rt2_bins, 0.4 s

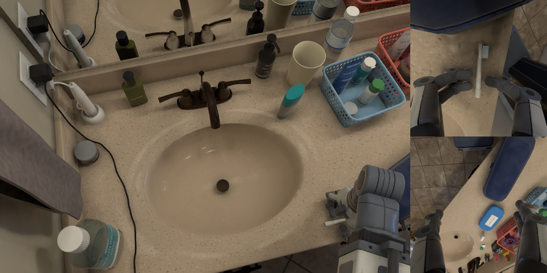R 676 38 253, 0 0 -100, 0 100 0, 126, tips 0 -75 146, 12 74 147, -12 74 147. L 437 248 1, -10 -9 -99, -71 -69 14, 18, tips 0 18 130, 12 -17 130, -12 -17 130. Camera 168 460 859, 31 20 -93, 53 -85 -1

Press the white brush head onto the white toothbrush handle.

0 128 128 128 128 128 128 0 128 128 128 128 128 128 128 128 128 128 128 128 128 128 128 246 128 125 128 128 132 128 128 132 128
